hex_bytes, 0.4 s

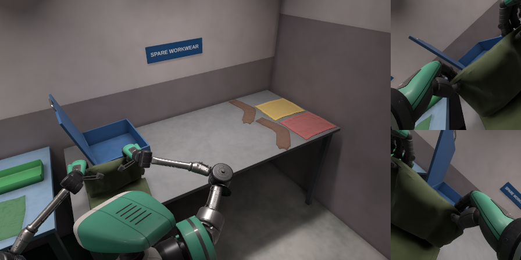R -370 804 985, -31 85 42, -54 -52 66, 3, tips 17 42 122, 20 61 126, 3 58 126, -13 54 122, -28 54 109. L -548 805 894, -18 85 50, 23 53 -82, 2, tips 17 -44 122, 22 -62 125, 5 -61 126, -13 -56 121, -27 -57 109. Base. Camera 1003, -2 55 84, 100 4 0

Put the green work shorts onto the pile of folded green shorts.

8336C183F85B7FB810FFF80080080080080080080080080080080080080C7F480083093983F79C800801FFC800800800800800800800800800800800800800800800800800800
